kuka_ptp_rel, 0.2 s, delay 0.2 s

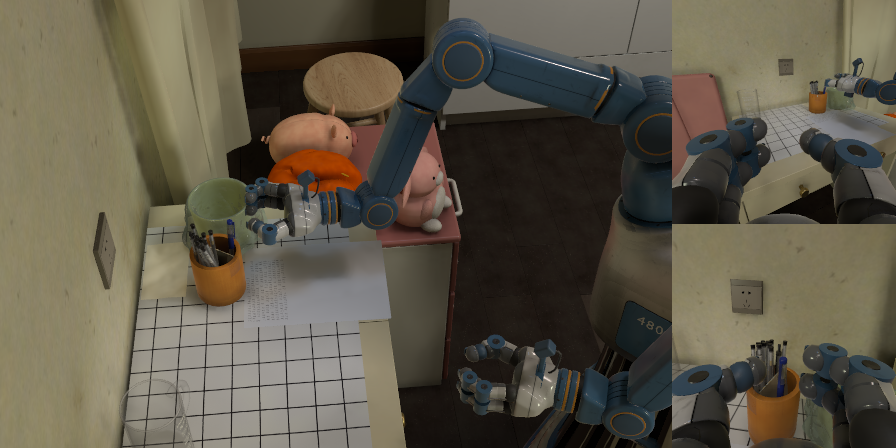R joints 55 50 7 95 -17 -72 78, 507 -650 167, 77 -63 9, -63 -78 0, 29, tips 0 -27 108, 16 25 109, -15 25 109. L joints -16 66 -6 101 -56 -69 97, 534 -166 169, 40 -92 0, -92 -40 0, 28, tips 0 26 115, 15 -25 117, -15 -25 117. Torso joints 132. Camera 1230 221 1248, -52 -48 -70, -66 75 -3

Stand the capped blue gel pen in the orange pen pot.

R: PTP_REL {A1 0.65, A2 -4.12, A3 0.05, A4 7.01, A5 0.02, A6 -2.87, A7 -0.42}
R: GRIP(29.8)
L: GRIP(28.8)
